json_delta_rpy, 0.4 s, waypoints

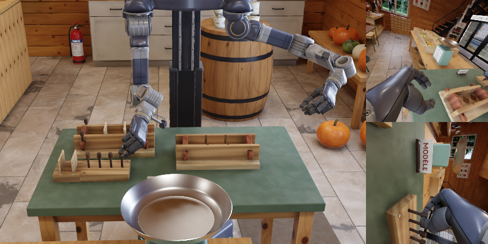R 583 -247 85, 26 -72 -64, 94 35 -2, 4, tips 15 32 125, 16 58 126, 6 44 72, -10 40 64, -21 40 57. L 479 421 211, -1 -78 -62, -100 0 1, 31, tips 15 -24 125, 24 -69 125, 6 -70 125, -10 -40 66, -21 -40 59. Base. Camera 2015 -79 895, -90 3 -43, 3 100 0

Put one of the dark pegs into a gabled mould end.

{"right": {"position": {"x": 0.6, "y": 20.0, "z": 50.0}, "rotation": {"roll": 0.5, "pitch": -0.5, "yaw": -0.2}, "grip": 0.00, "thumb": {"thumb_x": 0.9, "thumb_y": 6.4, "thumb_z": -1.7}, "index": {"index_x": 1.0, "index_y": -6.1, "index_z": -1.7}, "middle": {"middle_x": 0.0, "middle_y": 0.1, "middle_z": -4.2}, "ring": {"ring_x": 0.0, "ring_y": 0.0, "ring_z": -3.8}, "little": {"little_x": 0.0, "little_y": 0.5, "little_z": -2.7}}, "left": {"position": {"x": -0.3, "y": -0.8, "z": 0.0}, "thumb": {"thumb_x": 0.1, "thumb_y": -0.1, "thumb_z": 0.0}, "index": {"index_x": -0.5, "index_y": -0.4, "index_z": 0.0}, "middle": {"middle_x": 0.7, "middle_y": -0.5, "middle_z": -0.1}, "ring": {"ring_x": -0.1, "ring_y": 0.0, "ring_z": -0.3}, "little": {"little_x": -0.6, "little_y": 0.0, "little_z": -1.1}}, "base": {"forward": 0.5, "left": 0.7, "turn_left": 0.0}}
